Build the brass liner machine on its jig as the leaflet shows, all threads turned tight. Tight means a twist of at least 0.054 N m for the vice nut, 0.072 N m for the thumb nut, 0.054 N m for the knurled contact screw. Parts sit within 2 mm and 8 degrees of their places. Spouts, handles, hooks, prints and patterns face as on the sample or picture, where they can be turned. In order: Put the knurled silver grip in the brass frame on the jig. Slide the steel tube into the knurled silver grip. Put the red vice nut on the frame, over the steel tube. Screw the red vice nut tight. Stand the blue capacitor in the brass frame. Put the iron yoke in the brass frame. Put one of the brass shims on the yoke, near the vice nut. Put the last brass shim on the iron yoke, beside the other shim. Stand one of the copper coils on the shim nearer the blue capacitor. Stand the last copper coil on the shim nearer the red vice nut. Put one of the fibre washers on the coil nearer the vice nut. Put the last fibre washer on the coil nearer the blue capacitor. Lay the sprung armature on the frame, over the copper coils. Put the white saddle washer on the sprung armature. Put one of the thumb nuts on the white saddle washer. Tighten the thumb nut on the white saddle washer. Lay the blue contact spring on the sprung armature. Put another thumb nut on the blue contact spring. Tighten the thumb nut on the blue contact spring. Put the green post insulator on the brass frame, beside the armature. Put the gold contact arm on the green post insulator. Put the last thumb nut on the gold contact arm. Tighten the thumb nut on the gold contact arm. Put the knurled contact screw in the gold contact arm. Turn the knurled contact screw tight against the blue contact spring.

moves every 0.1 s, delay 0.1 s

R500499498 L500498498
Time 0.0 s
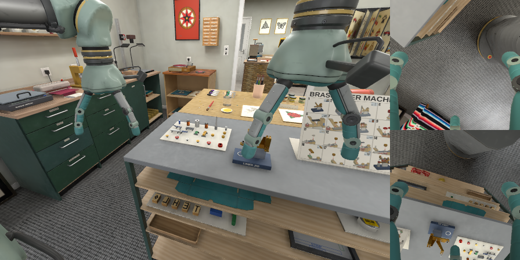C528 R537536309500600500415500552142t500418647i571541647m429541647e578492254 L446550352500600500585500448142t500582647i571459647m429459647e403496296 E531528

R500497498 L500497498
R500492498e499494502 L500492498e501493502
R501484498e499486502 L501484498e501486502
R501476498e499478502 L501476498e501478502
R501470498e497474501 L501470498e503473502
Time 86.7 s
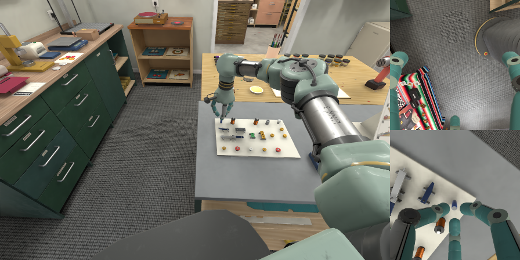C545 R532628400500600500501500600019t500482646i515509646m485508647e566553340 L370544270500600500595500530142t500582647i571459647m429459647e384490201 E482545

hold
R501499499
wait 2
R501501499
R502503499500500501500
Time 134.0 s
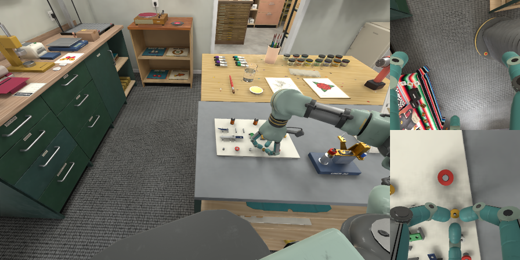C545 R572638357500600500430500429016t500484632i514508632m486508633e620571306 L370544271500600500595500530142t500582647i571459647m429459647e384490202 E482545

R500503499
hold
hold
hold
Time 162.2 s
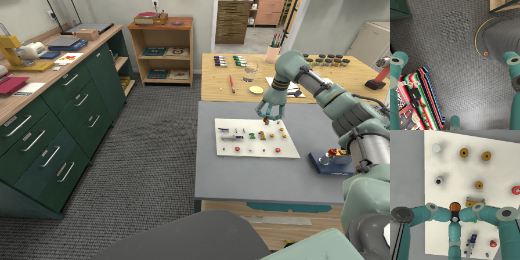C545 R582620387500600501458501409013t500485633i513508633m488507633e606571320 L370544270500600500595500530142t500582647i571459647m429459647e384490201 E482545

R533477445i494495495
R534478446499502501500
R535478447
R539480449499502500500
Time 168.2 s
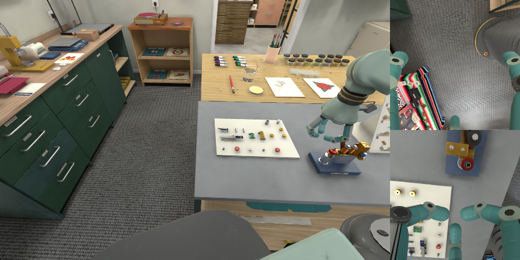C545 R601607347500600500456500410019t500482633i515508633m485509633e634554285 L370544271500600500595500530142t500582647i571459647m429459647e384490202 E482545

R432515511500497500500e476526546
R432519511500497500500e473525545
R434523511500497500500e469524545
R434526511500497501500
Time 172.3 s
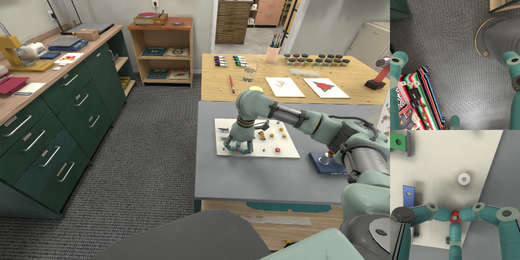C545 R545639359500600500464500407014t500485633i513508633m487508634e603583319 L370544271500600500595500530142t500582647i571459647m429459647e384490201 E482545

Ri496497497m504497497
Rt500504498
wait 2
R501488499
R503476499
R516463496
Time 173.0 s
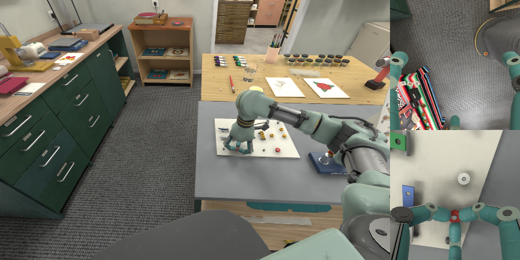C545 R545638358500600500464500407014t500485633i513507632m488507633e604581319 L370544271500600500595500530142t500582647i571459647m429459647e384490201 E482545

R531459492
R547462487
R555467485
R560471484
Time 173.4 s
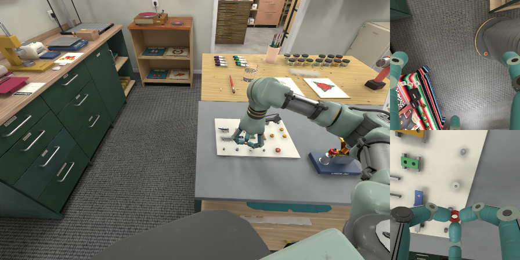C545 R553626356500600500464500407014t500485633i513507632m488507633e611574316 L370544271500600500595500530142t500582647i571459647m429459647e384490201 E482545

R561472484
R561472484
R560472484
R561474484
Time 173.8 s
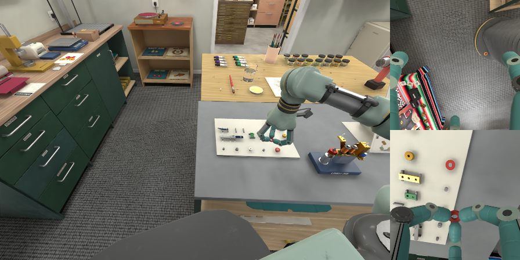C545 R573617351499600500464500407014t500485633i513507632m488507633e624565302 L370544271500600500595500530142t500582647i571459647m429459647e384490202 E482545

R562477484
R564482483
R564485483
R565487482
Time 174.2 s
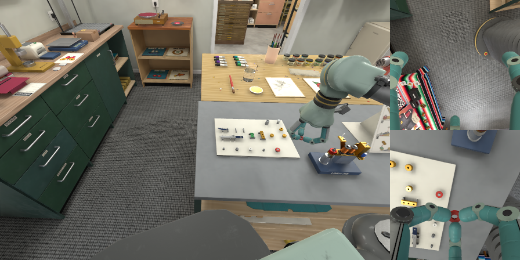C545 R598608345499600500464500407014t500485633i513507632m488507633e635553283 L370544271500600500595500530142t500582647i571459647m429459647e384490202 E482545

R565488483
R565488483
R562490485
R553499491
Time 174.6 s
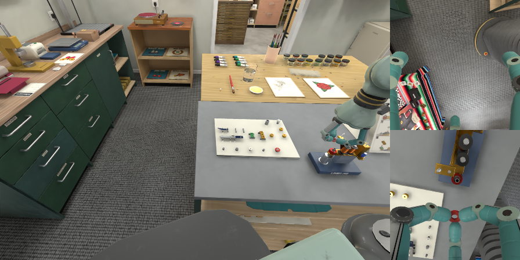C545 R617605340499600500464500407014t500485633i513507632m488507633e638547273 L370544271500600500595500530142t500582647i571459647m429459647e384490202 E482545

R540509500
R523517507
R510517510
R501511507
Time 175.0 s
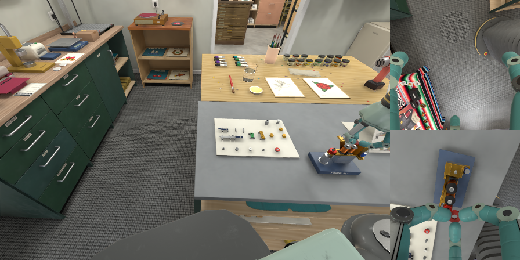C545 R633607339499600500464500407014t500485633i513507632m488507633e638546269 L370544271500600500595500530142t500582647i571459647m429459647e383490202 E482545

hold
R499500499
hold
hold
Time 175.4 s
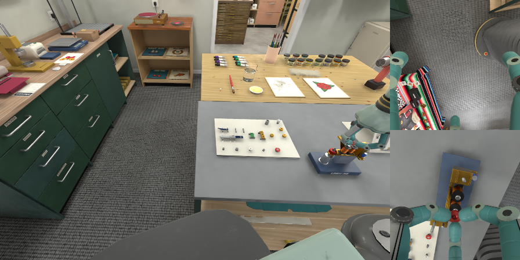C545 R634610341499600500464500407014t500485633i513507632m488507633e638547270 L370544271500600500595500530142t500582647i571459647m429459647e384490202 E482545

hold
hold
R498498500
hold
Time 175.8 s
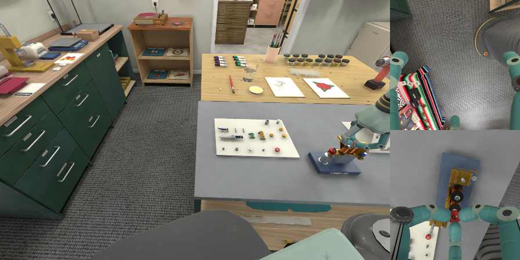C545 R634610341500600500464500407014t500485633i513507632m488507633e638547271 L370544271500600500595500530142t500582647i571459647m429459647e384490202 E482545

R498498499
hold
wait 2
R500500499
R499502498
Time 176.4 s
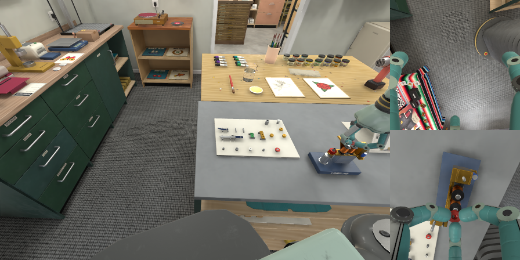C545 R633610341500600500464500407014t500485633i513507632m488507633e638547271 L370544271500600500595500530142t500582647i571459647m429459647e384490202 E482545

R499504498
R499505498
R500506498
R500506498
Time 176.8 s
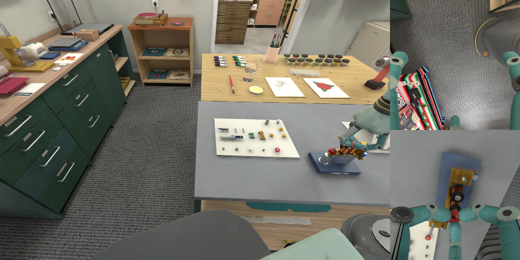C545 R633612341500600500464500407014t500485633i513507632m488507633e638547271 L370544271500600500595500530142t500582647i571459647m429459647e384490202 E482545

R500506498
R499505499
hold
hold
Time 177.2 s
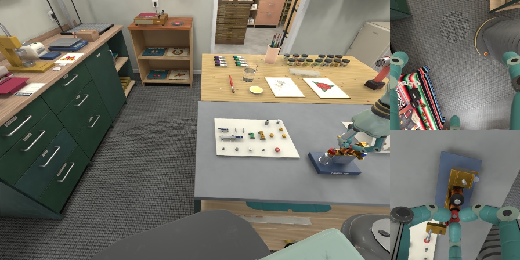C545 R633614341500600500464500407014t500485633i513507632m488507633e638547271 L370544271500600500595500530142t500582647i571459647m429459647e384490202 E482545

hold
Rt500504497i497497498m503497498
Rt500502499i499499499m501499499
Rt500499500i501500500m499500500
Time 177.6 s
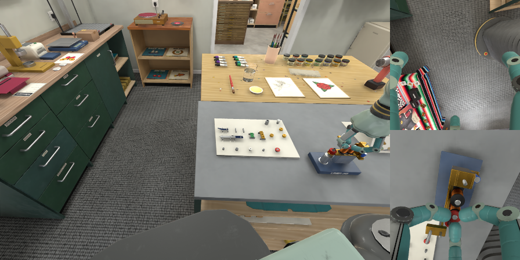C545 R633615341500600500464500407014t500485633i513507632m488507633e638547271 L370544271500600500595500530142t500582647i571459647m429459647e384490202 E482545

Rt500498500i502501500m498501500
Rt500497500
Ri501501500
hold
R500493499
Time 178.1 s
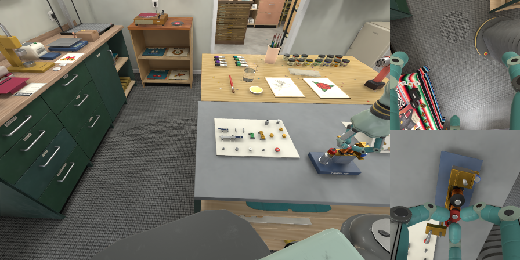C545 R633615341500600500464500407018t500483633i515508632m486508633e638547271 L370544271500600500595500530142t500582647i571459647m429459647e384490202 E482545

R500485499
R500479498m499501500
R500478498
R499483498
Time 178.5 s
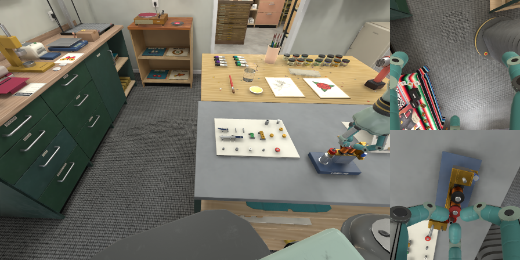C545 R633611341500600500464500407018t500482633i515508632m486508633e638547271 L370544271500600500595500530142t500582647i571459647m429459647e384490202 E482545

hold
hold
R500499499
hold
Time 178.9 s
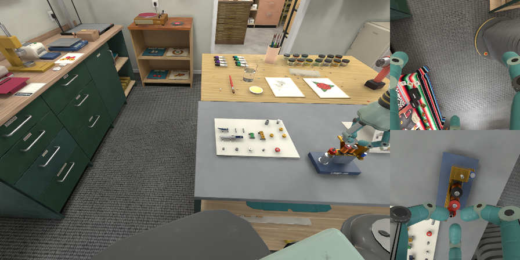C545 R633607341500600500464500407019t500482633i515508632m485509633e638546270 L370544271500600500595500530142t500582647i571459647m429459647e384490202 E482545

hold
hold
R496490500i501501500
R490484502
R472489508
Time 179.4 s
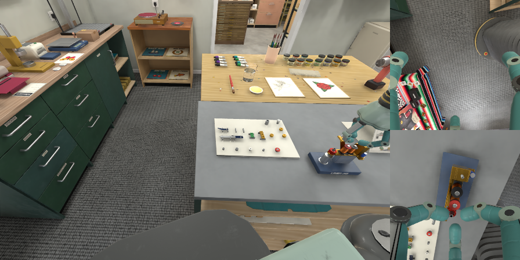C545 R632605341500600500464500407020t500482633i515509632m485509633e638546271 L370544271500600500595500530142t500582647i571459647m429459647e383490202 E482545

R454503513500501499500
R440516518500502500500
R437522519500503500500
R438528519500503500500
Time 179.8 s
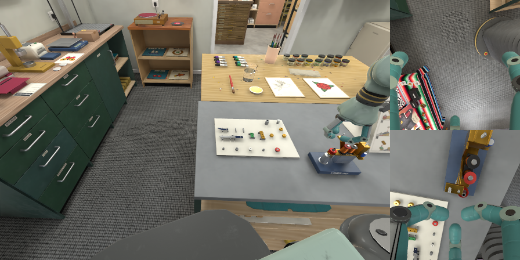C545 R618608346500600500463500407020t500482633i516509632m485509633e637549277 L370544271500600500595500530142t500582647i571459647m429459647e384490202 E482545

R441533518
R443538517501502500500
R447539516501502500500e480526537
R455538513501502500500e481523531
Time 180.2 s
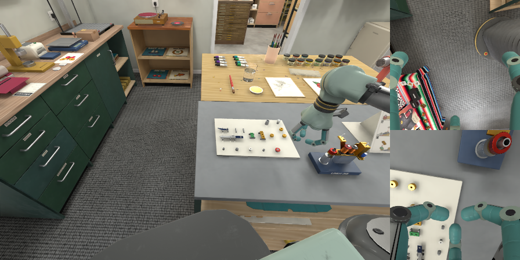C545 R595622353500600500460500408020t500482633i516509632m485509633e630561292 L370544271500600500595500530142t500582647i571459647m429459647e384490202 E482545

R466535510500502500500e483521525
R481530505
R492524501
R499513499
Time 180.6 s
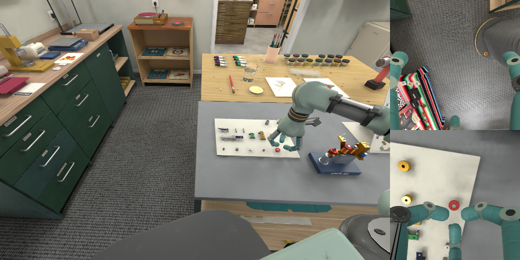C545 R586633356500600500458500409020t500482633i516509632m485509633e626567299 L370544271500600500595500530142t500582647i571459647m429459647e384490201 E482545

hold
hold
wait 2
R500500499
R500502499
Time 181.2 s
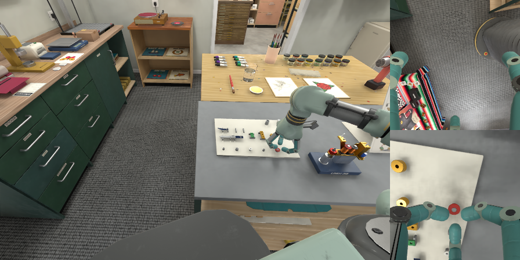C545 R586635356500600500458500409020t500482633i516509632m485509633e626568299 L370544271500600500595500530142t500582647i571459647m429459647e384490202 E482545

R500505500
R500506500
R500506500
R499506499
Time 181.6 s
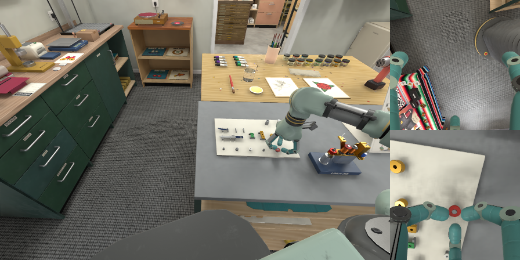C545 R586636357500600500459500409020t500482633i516509632m485509633e626568299 L370544271500600500595500530142t500582647i571459647m429459647e384490202 E482545

R499506499
R500506498
R501504499
hold
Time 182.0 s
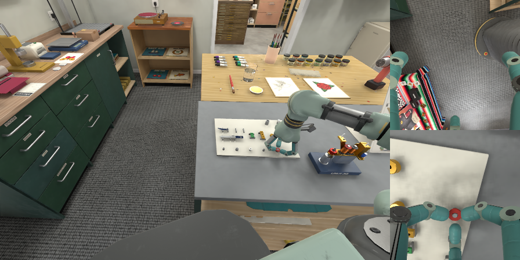C545 R586639357500600500458500409020t500482633i516509632m485509633e625569299 L370544271500600500595500530142t500582647i571459647m429459647e384490202 E482545

hold
hold
Rt500504500i497498500m504498500
Rt500505500i496498500m504497500
Rt500505500i496498500m504497500
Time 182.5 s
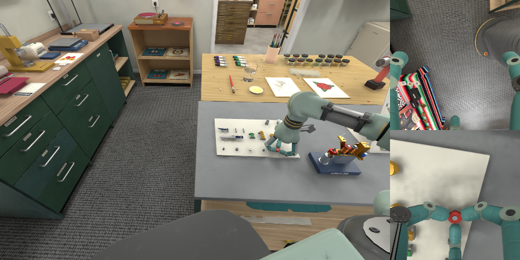C545 R586640357500600500458500409019t500483633i515509632m485509633e625569299 L370544271500600500595500530142t500582647i571459647m429459647e384490202 E482545

Rt500500499i499500499m501499499
Rt500502498i497498498m504498497
Rt500503497i496497497m505497496
R500500499
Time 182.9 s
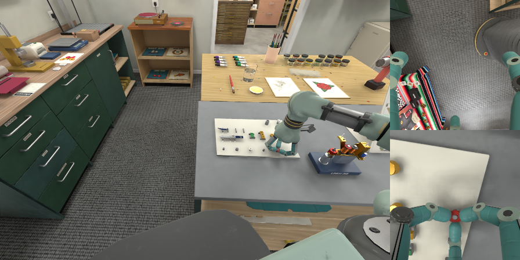C545 R586639357500600500458500409014t500485632i513508632m488507633e625569299 L370544271500600500595500530142t500582647i571459647m429459647e384490202 E482545

hold
hold
R500489499i496497497
R501478498
R509462496501500501500
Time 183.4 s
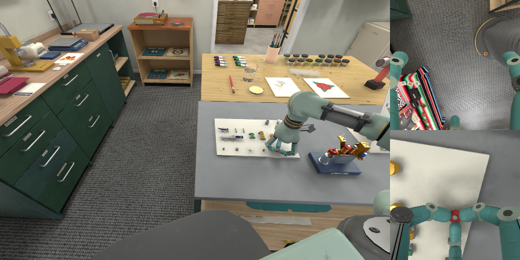C545 R586639357500600500459500409014t500485632i513508632m488507632e625569299 L370544271500600500595500530142t500582647i571459647m429459647e384490202 E482545

R519453492501500502500
R531449488501500503500
R538451485501499504500
R542454483501499504500
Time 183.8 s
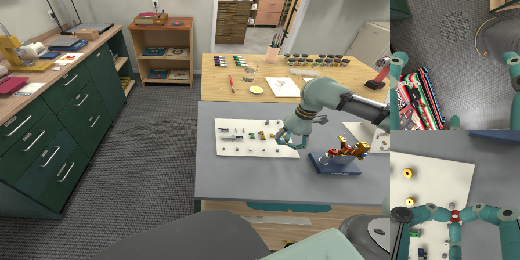C545 R591625355499600501459500409014t500485632i513508632m488507632e629562294 L370544271500600500595500530142t500582647i571459647m429459647e384490201 E482545

R544455483501499504500
R546457483500499504500
R548462482500499505500
R552473480501499505500
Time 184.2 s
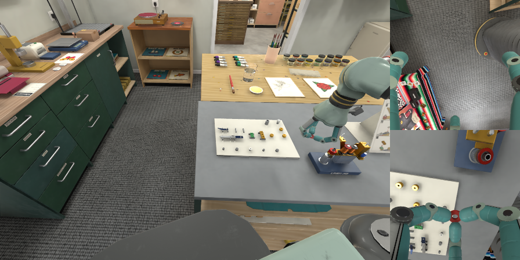C545 R606610349494600502460499409014t500485632i513508632m488507632e635553282 L370544271500600500595500530142t500582647i571459647m429459647e384490202 E482545

R556484478501499504500
R559493477501499504500
R558498479501499504500
R549508486
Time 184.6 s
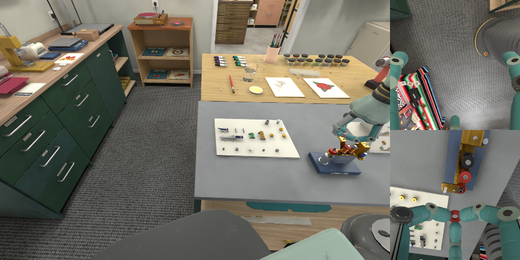C545 R627603342487599503461498408014t500485632i513508632m488507632e638545268 L370544271500600500595500530142t500582647i571459647m429459647e384490202 E482545

R535517495501500502500
R519521502i496496497m503497498
R508518505
R501511504
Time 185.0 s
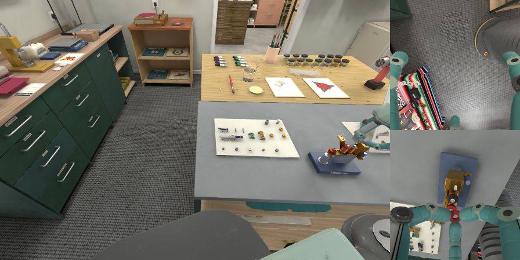C545 R639607340484599504461497408014t500485632i513508632m488507632e638545268 L370544271500600500595500530142t500582647i571459647m429459647e383490202 E482545

hold
hold
hold
hold
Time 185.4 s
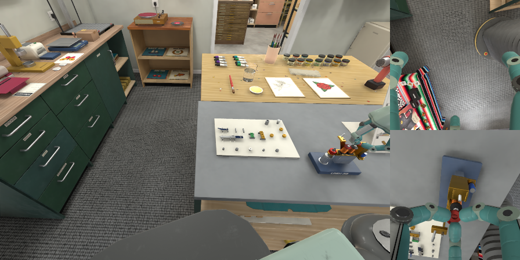C545 R639610341485599504461498408014t500485632i513508632m488507632e638546269 L370544271500600500595500530142t500582647i571459647m429459647e384490202 E482545

hold
R499501499
R499503499
R499505498
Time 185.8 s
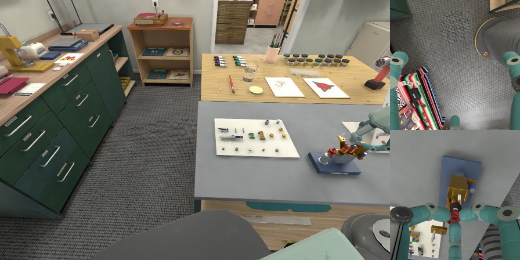C545 R639611341485599504461498408014t500485632i513508632m488507632e638546269 L370544271500600500595500530142t500582647i571459647m429459647e383490202 E482545

R499505498
R499505498
R500505498
R500504499
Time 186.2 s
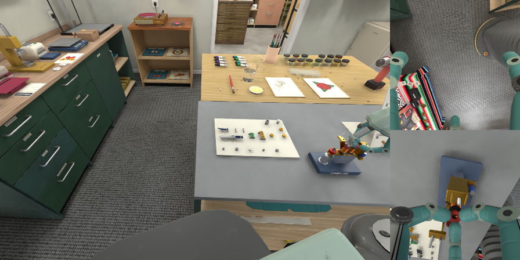C545 R639613341485599504461498408014t500485632i513508632m488507632e638547269 L370544271500600500595500530142t500582647i571459647m429459647e383490202 E482545

hold
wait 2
R499498498
hold
Rt500502499i497497498m502499499
